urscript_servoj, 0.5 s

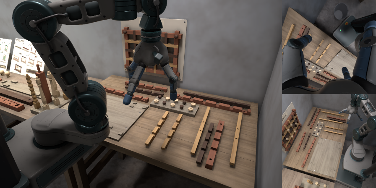R joints 72 -26 -26 117 -7 89 -128, 260 -298 1102, 0 0 -100, 3 100 0, 142, tips 0 -80 158, 124 0 138, 0 81 158, -124 0 138. Torso joints 570. Base. Camera -240 -611 1410, 71 51 -48, 56 -82 -3
servoj([1.2559, -0.4467, -0.4542, 2.0459, -0.1210, 1.5500, -2.2265])
rq_move(29)
set_thumb([0.000, -0.080, 0.158])
set_index([0.124, 0.000, 0.138])
set_middle([0.000, 0.081, 0.158])
set_ring([-0.124, 0.000, 0.138])
set_torso([0.570])
set_base([0.000, 0.000, 0.0000])

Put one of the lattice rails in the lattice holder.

servoj([1.0530, -0.3754, -0.3421, 2.1279, 0.0135, 1.3573, -2.0389])
rq_move(92)
set_thumb([0.000, -0.059, 0.158])
set_middle([0.000, 0.060, 0.158])
set_base([0.000, 0.000, -0.0001])
